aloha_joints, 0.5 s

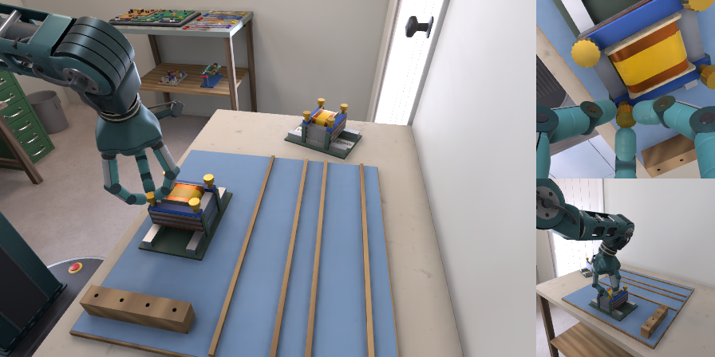R joints -1 35 47 26 -101 56, 535 39 102, 8 -11 -99, 58 -80 14, 17, tips 0 -18 150, 14 8 148, -14 8 148. Torso joints 837. Base. Camera 839 -286 455, -21 74 -64, 97 25 -3
[-0.017, 0.609, 0.824, 0.456, -1.761, 0.970, 0.11, 0.000, -0.018, 0.150, 0.014, 0.008, 0.148, -0.014, 0.008, 0.148, 0.837, 0.000, 0.000, 0.000]

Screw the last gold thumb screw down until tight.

[-0.016, 0.611, 0.820, 0.455, -1.754, 0.973, 0.10, 0.000, -0.018, 0.150, 0.013, 0.008, 0.148, -0.014, 0.007, 0.148, 0.837, 0.000, 0.000, 0.000]
